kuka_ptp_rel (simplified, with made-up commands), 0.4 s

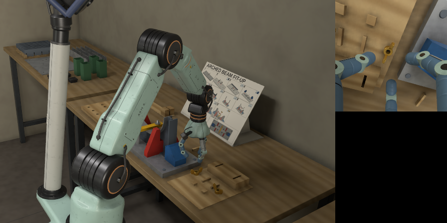R joints -21 26 102 -4 45 -56, 453 178 950, 0 0 -100, 18 98 0, 51, tips 0 -35 147, 28 16 147, -28 17 147. Torso joints 282. Base. Camera -413 -840 1706, 53 75 -40, 82 -57 4

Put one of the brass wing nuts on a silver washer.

PTP_REL {A1 1.30, A2 3.81, A3 -1.04, A4 1.45, A5 -2.32, A6 -4.68}
GRIP(51.5)
